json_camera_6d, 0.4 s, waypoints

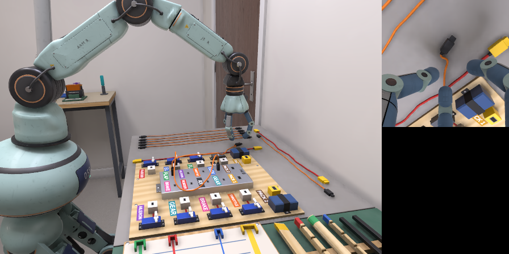R 156 29 904, 5 94 32, 44 27 -85, 32, tips 0 -17 147, 32 19 147, -15 9 147. Base. Camera 367, -4 -95 -31
{"arm": {"position": [0.156, 0.029, 0.904], "rotation": [0.894, -0.184, 0.408, 0.445, 0.271, -0.854], "gripper": 0.032, "thumb": [0.000, -0.017, 0.147], "index": [0.032, 0.019, 0.147], "middle": [-0.015, 0.009, 0.147]}, "base": [0.000, 0.000, 0.000]}

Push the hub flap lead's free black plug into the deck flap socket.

{"arm": {"position": [0.157, 0.026, 0.904], "rotation": [0.510, -0.309, 0.803, 0.859, 0.125, -0.497], "gripper": 0.032, "thumb": [0.000, -0.017, 0.147], "index": [0.032, 0.019, 0.147], "middle": [-0.015, 0.009, 0.147]}, "base": [0.000, 0.000, 0.000]}
